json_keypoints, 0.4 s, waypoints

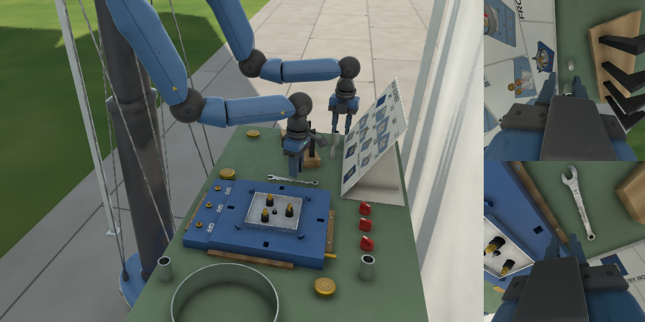R 450 37 82, 1 1 -100, 13 99 1, 24. L 531 303 118, 0 0 -100, -100 1 0, 34. Base. Camera 736 -1004 768, -35 78 -52, 91 40 -1
{"right": {"points": [449.5, 36.3, 201.5, 447.3, 15.2, 81.4, 453.2, 58.8, 81.7]}, "left": {"points": [531.5, 303.0, 238.3, 504.4, 302.8, 118.4, 558.5, 302.4, 118.3]}, "base": [0.0, 0.0, 0.000]}

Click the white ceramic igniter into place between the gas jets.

{"right": {"points": [420.2, -64.5, 237.0, 407.8, -83.0, 117.1, 432.0, -46.3, 117.0]}, "left": {"points": [514.1, 302.3, 203.6, 487.0, 302.1, 83.6, 541.1, 301.8, 83.6]}, "base": [0.1, 0.0, 0.000]}
